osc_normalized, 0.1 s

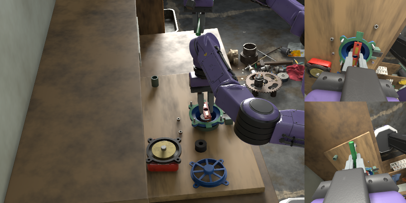R 452 -339 215, 0 0 -100, -99 17 0, 11. L 450 -69 81, -1 11 -99, -100 -7 0, 19. Base. Camera 538 1027 982, 6 -78 -62, -100 -1 -7

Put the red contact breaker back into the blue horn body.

[0.000, 0.000, 0.000, 0.000, 0.000, 0.000, 1.00, 0.000, -0.001, -0.013, 0.000, 0.000, 0.000, 1.00, 0.000, 0.000, 0.000]
